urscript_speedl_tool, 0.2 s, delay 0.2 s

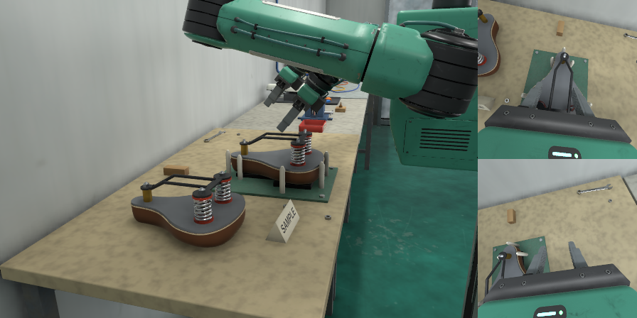R 93 223 1274, -57 79 22, 36 0 93, 46. L 114 247 1057, -58 79 20, 32 0 95, 61. Base. Camera 414, -1 31 95, 100 3 0

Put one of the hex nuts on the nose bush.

speedl(in_tool([0.000, 0.000, 0.000, 0.00, 0.00, 0.00]), a=5) # right
rq_move(149) # right
speedl(in_tool([-0.036, -0.155, -0.003, -0.03, -0.66, -0.04]), a=5) # left
rq_move(114) # left
set_base([0.000, 0.000, 0.00])
